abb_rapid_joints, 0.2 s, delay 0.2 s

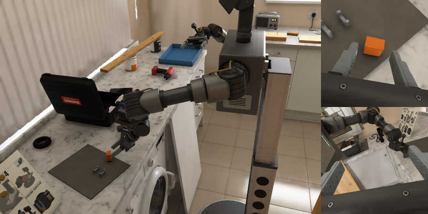R joints -2 58 35 135 -53 46 -89, 338 -276 1356, 14 99 -7, 97 -15 -17, 110. L joints 81 21 -126 92 -52 -60 2, 628 261 975, 72 28 -64, 36 -93 0, 55. Torso joints 925. Base. Camera 7 1314 1927, 28 -82 -51, -95 -29 -5
T_ROB_R: MoveAbsJ [-2.2,57.9,34.8,135.2,-53.2,45.9,-88.9], vmax, fine, tool0;
T_ROB_R: g_MoveTo 110.0;
T_ROB_L: MoveAbsJ [80.9,21.1,-126.3,91.7,-52.5,-59.7,2.3], vmax, fine, tool0;
T_ROB_L: g_MoveTo 54.6;
Set_torso [925.2];
Set_base [0.0,0.0,0.0];

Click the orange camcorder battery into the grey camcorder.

T_ROB_R: MoveAbsJ [-2.3,57.9,34.9,135.1,-53.2,46.0,-89.0], vmax, fine, tool0;
T_ROB_L: MoveAbsJ [78.0,21.7,-126.0,86.2,-43.4,-58.6,-7.3], vmax, fine, tool0;
T_ROB_L: g_MoveTo 23.6;
